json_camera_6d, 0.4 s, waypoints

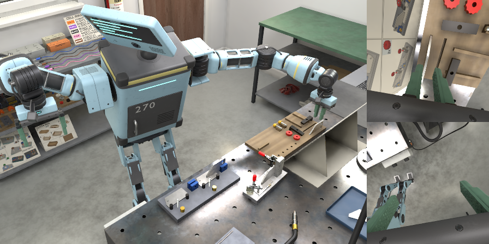R -438 45 1132, 2 80 59, -88 30 -37, 110. L 659 -30 1736, 1 81 59, -63 -45 63, 19. Base. Camera 1125, -2 -80 -59
{"right": {"position": [-0.438, 0.045, 1.132], "rotation": [0.476, 0.515, -0.713, -0.879, 0.297, -0.373], "gripper": 0.110}, "left": {"position": [0.659, -0.030, 1.736], "rotation": [-0.772, 0.384, -0.506, -0.635, -0.451, 0.627], "gripper": 0.019}, "base": [0.000, 0.000, 0.000]}

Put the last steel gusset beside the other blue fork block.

{"right": {"position": [-0.438, 0.045, 1.132], "rotation": [0.476, 0.515, -0.713, -0.879, 0.297, -0.373], "gripper": 0.110}, "left": {"position": [0.670, -0.018, 1.751], "rotation": [-0.772, 0.391, -0.501, -0.635, -0.449, 0.628], "gripper": 0.019}, "base": [0.000, 0.000, 0.000]}
